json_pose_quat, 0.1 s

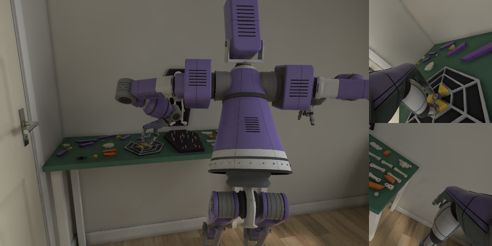R 360 -405 161, 0 0 -100, 98 17 0, 72, tips 15 -12 123, 15 106 124, 6 44 74, -10 40 66. L 311 446 40, -6 25 -97, -9 -97 -24, 13, tips 15 -27 125, 15 -67 126, 7 -44 67, -10 -41 62. Base. Camera -942 205 469, 97 3 -25, 4 -100 1
{"right": {"position": [0.360, -0.405, 0.161], "rotation": [0.001, 0.642, 0.766, 0.000], "gripper": 0.072, "thumb": [0.015, -0.012, 0.123], "index": [0.015, 0.106, 0.124], "middle": [0.006, 0.044, 0.074], "ring": [-0.010, 0.040, 0.066]}, "left": {"position": [0.311, 0.446, 0.040], "rotation": [0.123, -0.991, 0.039, 0.037], "gripper": 0.013, "thumb": [0.015, -0.027, 0.125], "index": [0.015, -0.067, 0.126], "middle": [0.007, -0.044, 0.067], "ring": [-0.010, -0.041, 0.062]}, "base": [0.000, 0.000, 0.000]}

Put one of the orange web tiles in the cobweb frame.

{"right": {"position": [0.360, -0.406, 0.161], "middle": [0.006, 0.043, 0.075]}, "left": {"position": [0.300, 0.447, 0.052], "rotation": [0.122, -0.991, 0.039, 0.037], "index": [0.015, -0.066, 0.125], "middle": [0.006, -0.044, 0.069], "ring": [-0.010, -0.040, 0.065]}}
